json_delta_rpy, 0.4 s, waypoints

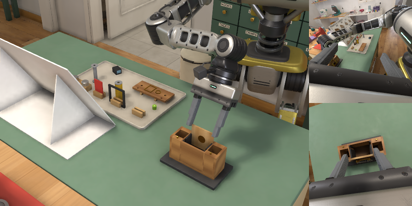R 588 -109 120, 47 -16 -87, -32 -95 0, 65. L 268 106 363, 9 -96 -26, -92 1 -38, 110. Base. Camera 1365 30 734, -78 -27 -57, -33 94 0

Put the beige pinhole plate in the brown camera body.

{"right": {"position": {"x": 0.1, "y": 0.1, "z": -10.2}, "grip": 0.50}, "base": {"forward": -0.2, "left": 0.0, "turn_left": 0.0}}
